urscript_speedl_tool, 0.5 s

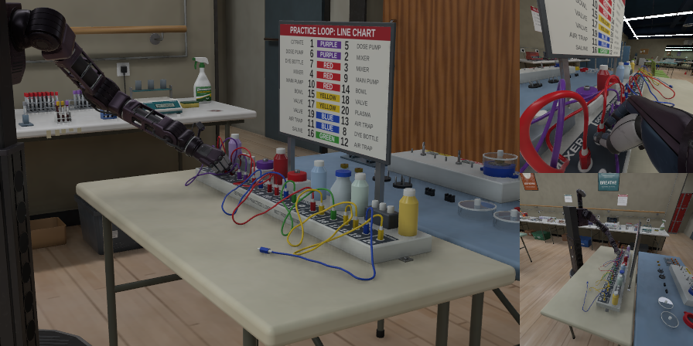R -91 468 2072, 59 76 28, 58 -16 -80, 0, tips 17 32 104, 14 49 106, 6 38 53, -8 36 47, -18 35 43. Base. Camera 526, 0 22 97, 100 0 0

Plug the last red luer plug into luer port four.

speedl(in_tool([-0.002, -0.002, 0.004, -0.09, 0.00, -0.07]), a=5)
rq_move(255)
set_thumb([0.000, 0.000, 0.000])
set_index([0.000, 0.000, 0.000])
set_middle([0.000, 0.000, 0.000])
set_ring([0.000, 0.000, 0.000])
set_little([0.000, 0.000, 0.000])
set_base([0.000, 0.000, 0.000])
